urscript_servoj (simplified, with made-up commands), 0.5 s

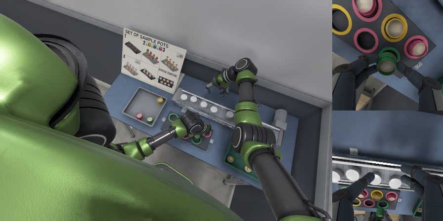R joints -20 41 46 40 -88 88, 636 58 151, 0 0 -100, 35 -94 0, 50, tips 0 -34 145, 12 33 147, -12 33 147. L joints -29 -13 107 16 -57 155, 386 25 73, 0 1 -100, 64 -77 -1, 32, tips 0 25 145, 12 -24 146, -12 -25 146. Torso joints 824. Base. Camera 85 34 928, 36 23 -91, 55 -84 0
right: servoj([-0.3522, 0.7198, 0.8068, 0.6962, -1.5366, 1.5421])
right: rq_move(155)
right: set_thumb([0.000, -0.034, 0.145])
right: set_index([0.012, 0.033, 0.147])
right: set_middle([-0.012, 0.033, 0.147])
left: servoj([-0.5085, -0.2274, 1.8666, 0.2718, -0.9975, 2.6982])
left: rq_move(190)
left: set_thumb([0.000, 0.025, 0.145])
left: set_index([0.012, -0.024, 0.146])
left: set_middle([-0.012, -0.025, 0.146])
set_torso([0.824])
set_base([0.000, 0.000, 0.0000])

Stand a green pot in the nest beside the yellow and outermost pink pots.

right: rq_move(154)
right: set_thumb([0.000, -0.035, 0.146])
left: servoj([-0.5334, -0.2206, 1.8456, 0.2631, -0.9735, 2.7227])
left: rq_move(220)
left: set_thumb([0.000, 0.013, 0.141])
left: set_index([0.012, -0.014, 0.143])
left: set_middle([-0.012, -0.015, 0.144])
set_base([0.000, 0.000, 0.0003])
